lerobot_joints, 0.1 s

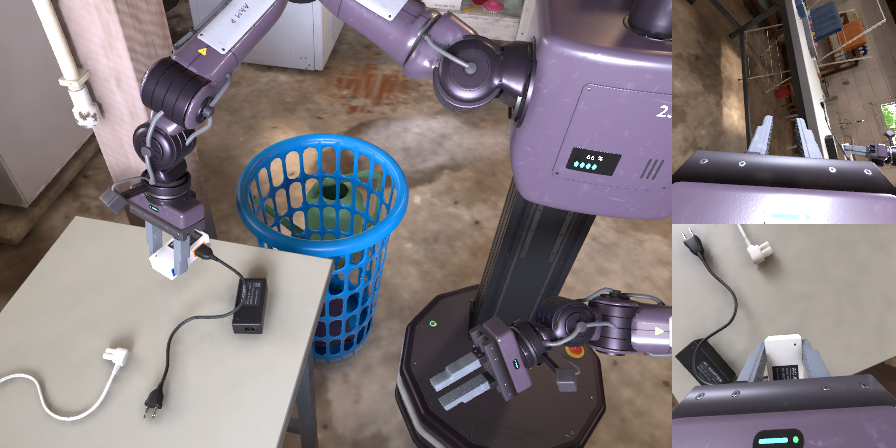R joints 41 120 -60 100 -55 16 105, 313 -644 866, 24 -10 -97, -36 -93 0, 45. L joints 52 21 -108 108 32 -33 111, 402 -189 790, 58 -77 -27, -21 -46 86, 30. Torso joints 608. Camera 806 -259 1532, -68 -15 -72, -22 98 0
{"right_j1.pos": 40.5, "right_j2.pos": 120.2, "right_j3.pos": -60.1, "right_j4.pos": 99.5, "right_j5.pos": -55.5, "right_j6.pos": 16.0, "right_j7.pos": 104.9, "right_grip.pos": 41, "left_j1.pos": 51.9, "left_j2.pos": 21.1, "left_j3.pos": -108.5, "left_j4.pos": 107.7, "left_j5.pos": 31.8, "left_j6.pos": -33.1, "left_j7.pos": 111.3, "left_grip.pos": 27, "t1.pos": 608.0}

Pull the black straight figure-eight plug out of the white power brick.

{"right_j1.pos": 42.7, "right_j2.pos": 122.2, "right_j3.pos": -60.0, "right_j4.pos": 107.2, "right_j5.pos": -56.4, "right_j6.pos": 12.9, "right_j7.pos": 111.7, "right_grip.pos": 32, "left_j1.pos": 52.1, "left_j2.pos": 18.9, "left_j3.pos": -106.7, "left_j4.pos": 105.7, "left_j5.pos": 25.9, "left_j6.pos": -25.8, "left_j7.pos": 118.3, "left_grip.pos": 27, "t1.pos": 607.7}
